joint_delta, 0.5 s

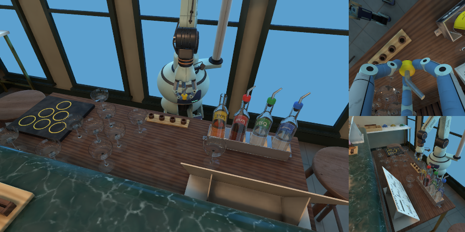R joints 17 -1 130 3 43 -10, 307 -99 190, 1 -2 -100, 99 -16 1, 21, tips 0 -18 146, 16 10 146, -16 10 146. Torso joints 273. Base. Camera 1044 -299 714, -75 16 -64, 21 98 -1

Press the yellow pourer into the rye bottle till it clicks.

R378487306481709367497t500529483i466480473m535479472 B500500500
